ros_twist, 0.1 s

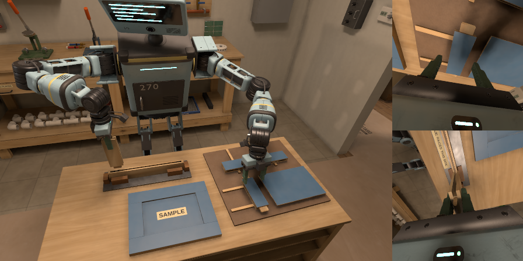R 450 -235 229, 0 5 -100, 100 -3 -1, 19. L 630 334 95, 17 0 -99, -8 100 -1, 72. Base. Camera 1208 -77 869, -76 20 -62, 22 97 3

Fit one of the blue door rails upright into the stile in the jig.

right_twist: {linear: {x: -0.015, y: -0.026, z: -0.042}, angular: {x: -0.11, y: -0.05, z: 0.11}}
right_gripper: {position: 0.000}
left_twist: {linear: {x: 0.000, y: 0.000, z: 0.000}, angular: {x: 0.00, y: 0.00, z: 0.00}}
left_gripper: {position: 0.072}
cmd_vel: {linear: {x: 0.000, y: 0.000}, angular: {z: 0.00}}
